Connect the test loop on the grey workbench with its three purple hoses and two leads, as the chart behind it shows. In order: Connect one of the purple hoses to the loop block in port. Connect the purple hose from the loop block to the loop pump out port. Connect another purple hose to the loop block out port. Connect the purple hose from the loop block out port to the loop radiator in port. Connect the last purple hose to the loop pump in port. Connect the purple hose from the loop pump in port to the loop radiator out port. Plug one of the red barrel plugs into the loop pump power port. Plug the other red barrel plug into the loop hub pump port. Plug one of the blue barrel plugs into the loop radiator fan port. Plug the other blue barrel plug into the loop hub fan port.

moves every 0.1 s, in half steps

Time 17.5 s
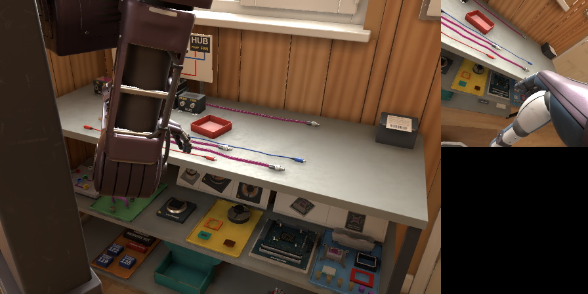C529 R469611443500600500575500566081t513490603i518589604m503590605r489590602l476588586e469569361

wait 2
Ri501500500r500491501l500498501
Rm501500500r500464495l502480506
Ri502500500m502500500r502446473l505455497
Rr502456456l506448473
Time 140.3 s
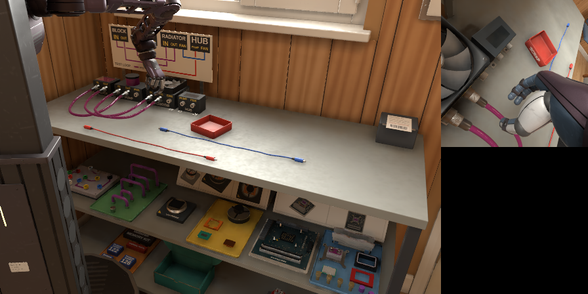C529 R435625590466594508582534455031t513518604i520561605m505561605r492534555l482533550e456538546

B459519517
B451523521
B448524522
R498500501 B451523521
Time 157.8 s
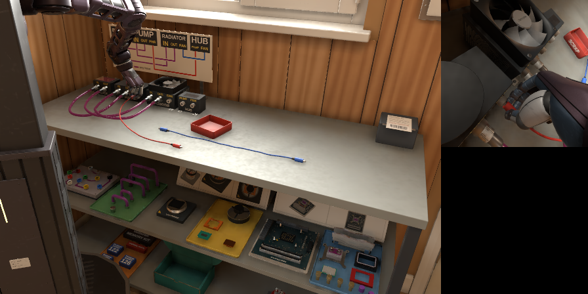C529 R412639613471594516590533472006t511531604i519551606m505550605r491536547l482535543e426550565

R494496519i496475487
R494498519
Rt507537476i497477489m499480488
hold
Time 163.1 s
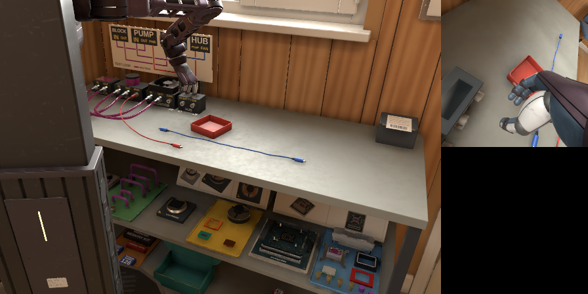C529 R469624578477595522581531450030t513518605i520561605m505560605r491534555l482533550e488538533

R493494452495536494500e504486498
R494494449493538495500e505488497
R494494449493538495500e504488498
R493496447491538496500e506492495
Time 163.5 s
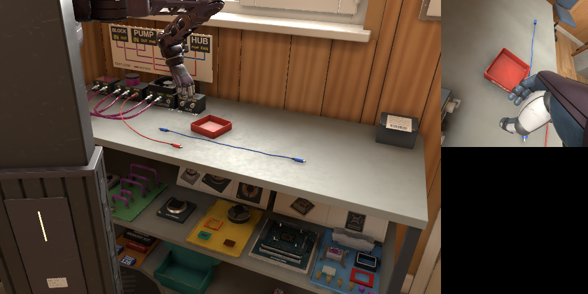C529 R468623568487596523566526430030t513518605i520561605m505560605r491534555l482533550e489535533

R491498448492538497500e506494495
R492500450492538497500
R492500450492538497500
R494502449492540497500
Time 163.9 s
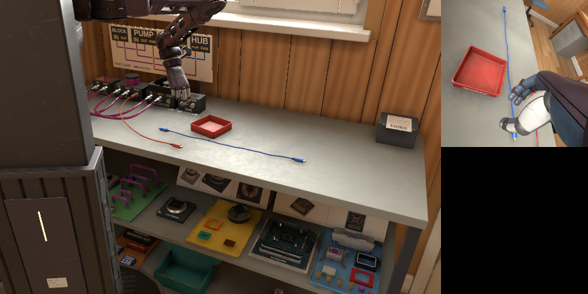C529 R467623558494598520545520413030t513518605i520561605m505560605r491534555l482533550e491534531

R494504449490538498500
R494506449490538498500
R494508449491538500500
R494510449491538500500
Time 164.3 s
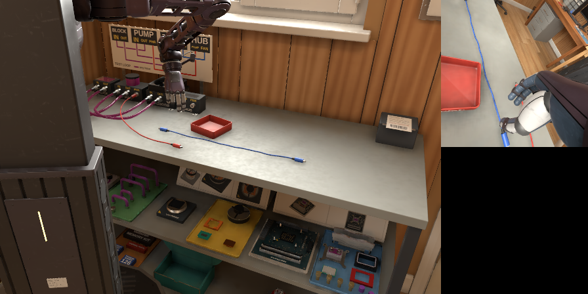C529 R467624549500599515523515404030t513518605i520561605m505560605r491534555l482533550e494536528

R494512449492538502500
R492514450492538502500
R494516449492538502500
R495518451492538502500
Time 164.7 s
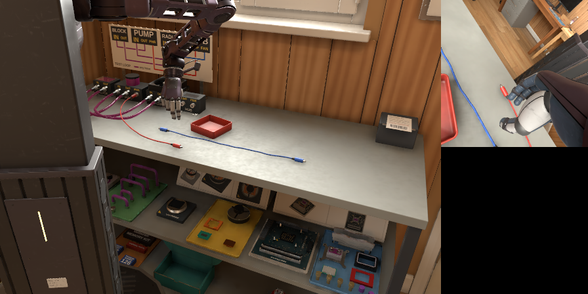C529 R466627538503600509493509401030t513518605i520561605m505560605r491534555l482533550e498538523

R495520451493538504500
R495520451493538504500
R495518451493536504500
R495516455493534504500
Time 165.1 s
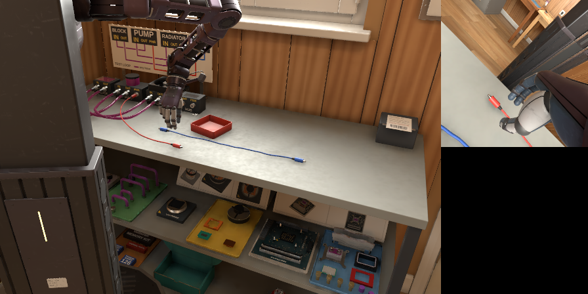C529 R465631527502600503467503406030t513518605i520561605m505560605r491534555l482533550e501540517

R496512466495526503500
R497508477497516504500
R498504488499508503500
hold
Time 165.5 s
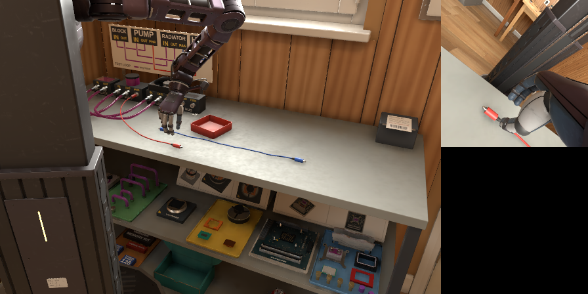C529 R464633522500600500455500411030t513518605i520561605m505560605r491534555l482533550e503541513

hold
hold
R502518499t500501500i500499500m500499500
R504536495499502498500t500502500
